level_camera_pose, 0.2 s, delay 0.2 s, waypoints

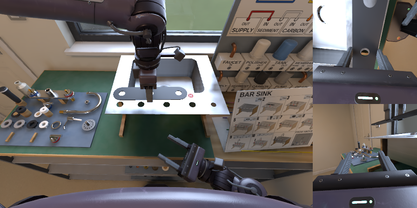R 34 460 159, -86 -19 47, 48 0 88, 65. L -23 356 321, 0 100 1, 1 1 -100, 57. Base. Head 0 53. Camera 646, 0 80 60, 100 0 0
R508615290414481547548500588065 L494589330500600501501501400057 B500500500 E500500

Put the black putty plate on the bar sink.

R508615290414482547548501588065 L494589331500600500501500400047 B500449500 E501497
